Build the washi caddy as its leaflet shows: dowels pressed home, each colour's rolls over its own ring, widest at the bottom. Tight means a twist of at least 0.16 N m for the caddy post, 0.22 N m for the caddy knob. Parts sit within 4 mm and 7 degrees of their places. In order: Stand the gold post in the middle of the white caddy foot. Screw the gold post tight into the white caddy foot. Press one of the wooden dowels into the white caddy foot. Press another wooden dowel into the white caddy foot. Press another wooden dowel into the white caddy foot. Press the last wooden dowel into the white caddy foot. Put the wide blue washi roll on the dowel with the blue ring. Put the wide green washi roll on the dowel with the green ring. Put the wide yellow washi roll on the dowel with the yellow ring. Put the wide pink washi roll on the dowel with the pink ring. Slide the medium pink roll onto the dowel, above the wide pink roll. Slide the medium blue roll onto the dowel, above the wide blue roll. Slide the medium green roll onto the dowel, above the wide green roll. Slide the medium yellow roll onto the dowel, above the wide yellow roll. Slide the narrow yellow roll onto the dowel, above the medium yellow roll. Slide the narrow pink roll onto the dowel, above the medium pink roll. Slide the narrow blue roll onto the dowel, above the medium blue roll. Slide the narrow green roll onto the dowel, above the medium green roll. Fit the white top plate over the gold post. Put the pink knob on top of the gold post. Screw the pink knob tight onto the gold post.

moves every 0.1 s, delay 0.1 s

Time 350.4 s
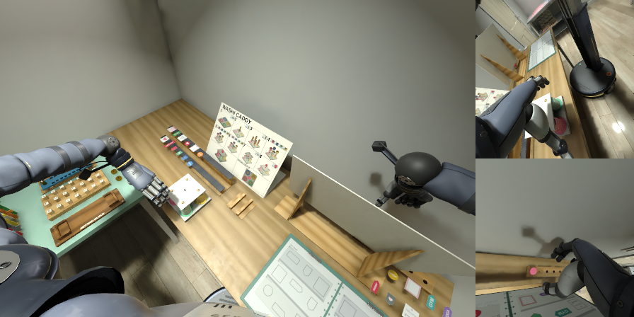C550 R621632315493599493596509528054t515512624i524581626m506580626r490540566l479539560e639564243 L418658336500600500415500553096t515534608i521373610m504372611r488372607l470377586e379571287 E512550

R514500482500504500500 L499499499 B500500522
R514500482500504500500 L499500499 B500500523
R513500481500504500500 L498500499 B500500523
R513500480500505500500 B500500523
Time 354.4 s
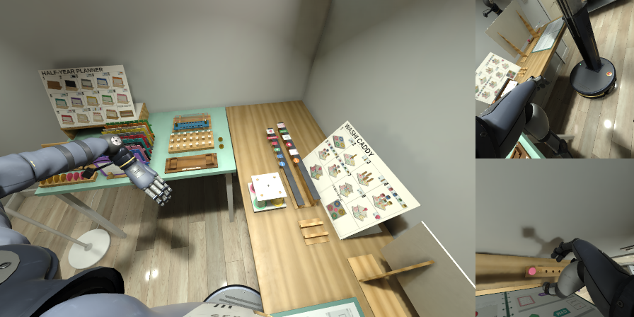C550 R656632224490600498593509465054t515512624i524581626m506580626r490540566l479539560e620535170 L419658337500600500416500555096t515534608i521373610m504372611r488372607l470377586e381572289 E512550

R500501490500502500500e494500493 L502500501500501500500 B500500506
R501500491 L503500502 B500500505
R501500493500501500500 B500500505
R500500495 L502500501 B500500504
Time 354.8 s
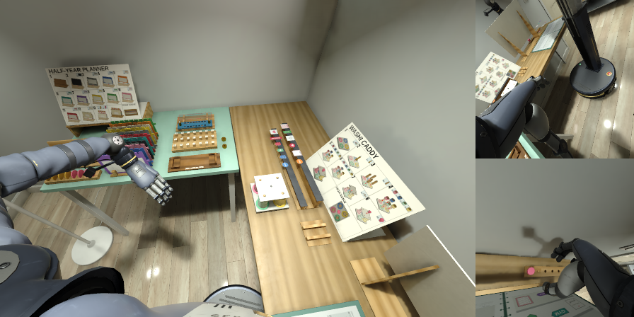C550 R656632220490600499592509463054t515512624i524581626m506580626r490540566l479539560e617534168 L420658338500600500417500556096t515534608i521373610m504372611r488372607l470377586e382573290 E512550

R499500496500501500500 L502500501
R499500496 L503500502500501500500
R500500496500501500500
R501500497 L502500501
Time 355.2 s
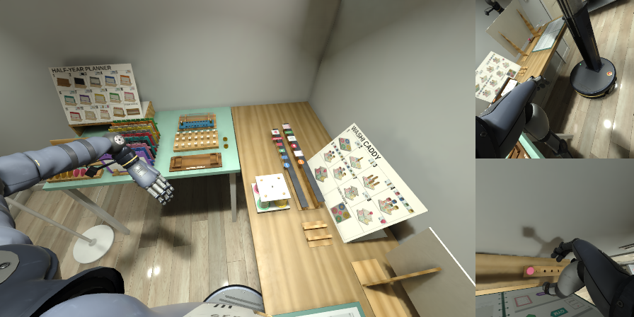C550 R656632218490600499592509462054t515512624i524581626m506580626r490540566l479539560e616533167 L421658339500600500417500556096t515534608i521373610m504372611r488372607l470377586e382573291 E512550

hold
hold
hold
R501508500497504501500t500505500i500495500m500496500
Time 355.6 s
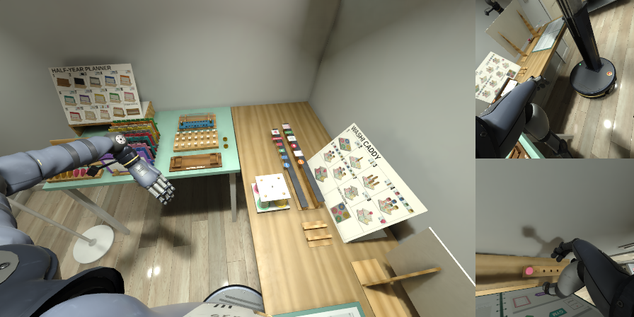C550 R656632217490600499592509461054t515512624i524581626m506580626r490540566l479539560e616533167 L422658339500600500417500556096t515534608i521373610m504372611r488372607l470377586e382573291 E512550

R503518500495507502500i500498500m500497500l500500499
R505531499493509503500t500503500i500497500m500497500l500501500
R506541498491510504500t500503500i500498500m500498500
R506548497492509504500t500507499i500495499m500496499r500500498l500500499
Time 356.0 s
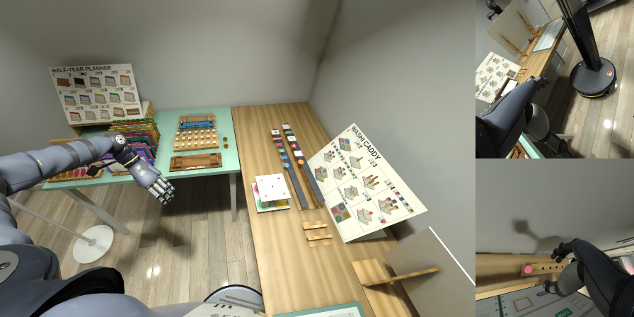C550 R657640217487599493588508453047t515516624i524578626m506577626r490540566l479539559e623537173 L422658339500600500417500556096t515534608i521373610m504372611r488372607l470377586e383573291 E512550

R505550495495506503500t500502500i500498500m500498500r500501500l500499500
R503547494497503501500t500499500m501501500r500500501
R503542494i500502500r500500501l500500501
R502531495500501499500i500501500
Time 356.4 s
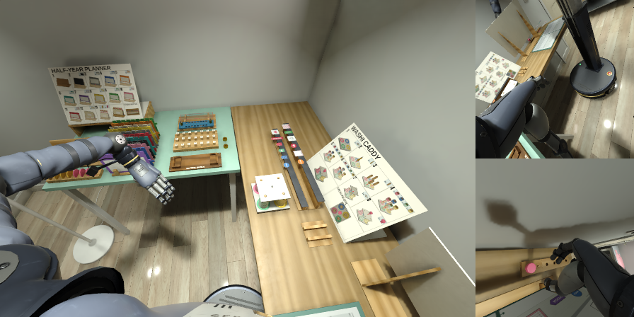C550 R658661214481597486582508444041t515519624i524575625m506575625r490540566l479539559e634547190 L422658339500600500417500556096t515534608i521373610m504372611r488372607l470377586e382573291 E512550

R501520497500502499500
R501510499
hold
hold
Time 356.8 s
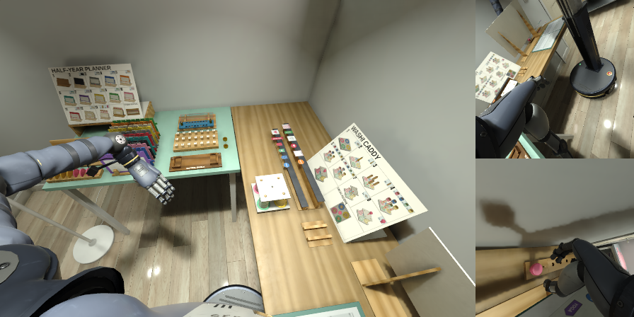C550 R659672213482597486581507442044t515517624i524576625m507577625r490540566l478539560e638552198 L422658339500600500417500556096t515534608i521373610m504372611r488372607l470377586e382573291 E512550

R499499499
R500500499
R501506499501503500500
R501513498501505499500
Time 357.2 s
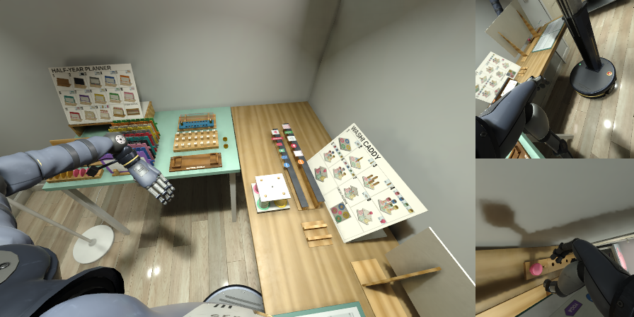C550 R660672213482598487581507441044t515517624i524576625m507577625r490540566l478539560e638552199 L422658339500600500417500556096t515534608i521373610m504372611r488372607l470377586e382573291 E512550

R501517497501506499500
R501517498501506499500
R501517499500505499500
R500517499500504499500
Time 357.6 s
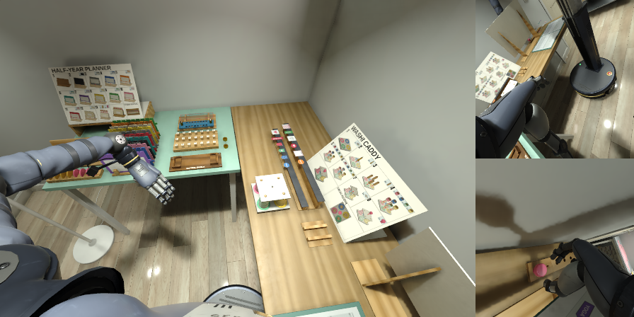C550 R660678212483598490576507435044t515517624i524576625m507577625r490540566l478539560e640555204 L422658339500600500417500556096t515534608i521373610m504372611r488372607l470377586e382573291 E512550

R500517499500503499500
R500517499500503499500t500501500m500499500
R500516500t500505500i500498500m499497500r500500499l501500499e499514510
R499514500500501499500t500502500i500497500r499500500l501500500e499512506
